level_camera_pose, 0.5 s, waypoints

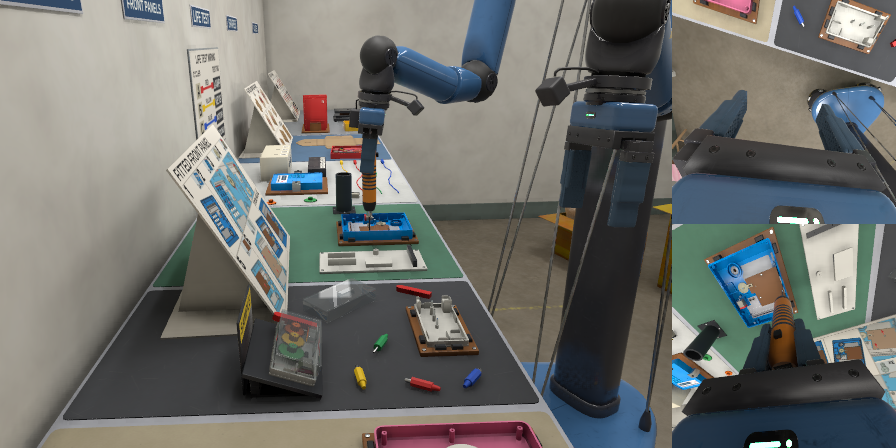R 62 251 1112, -10 99 2, -12 1 -99, 29. L 310 196 617, -8 99 -9, -12 8 99, 94. Base. Camera 1227, -1 32 95, 100 2 0
R516563528490599502488501401029 L578549404492599491488508599094 B500500500

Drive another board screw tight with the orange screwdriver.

R515563528490599502488500401001 L577549404
